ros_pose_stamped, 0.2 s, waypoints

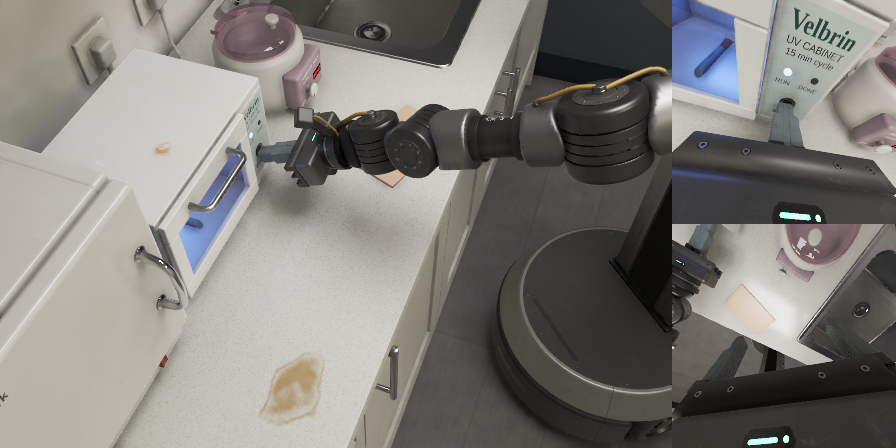R 571 -271 1201, 0 0 -100, 0 -100 0, 110. L 765 -145 979, 65 -63 -43, -66 -75 8, 0. Camera 919 646 1800, -19 -59 -79, -93 37 -5
right_pose: {position: {x: 0.5705, y: -0.2712, z: 1.2006}, orientation: {x: 1.000, y: 0.000, z: 0.000, w: 0.000}}
right_gripper: {position: 0.1100}
left_pose: {position: {x: 0.7655, y: -0.1448, z: 0.9792}, orientation: {x: 0.797, y: -0.279, z: 0.488, w: 0.222}}
left_gripper: {position: 0.0000}

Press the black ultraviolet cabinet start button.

right_pose: {position: {x: 0.5716, y: -0.2730, z: 1.1997}, orientation: {x: 1.000, y: 0.000, z: 0.000, w: 0.000}}
left_pose: {position: {x: 0.7597, y: -0.1403, z: 0.9809}, orientation: {x: 0.796, y: -0.278, z: 0.489, w: 0.222}}
left_gripper: {position: 0.0001}
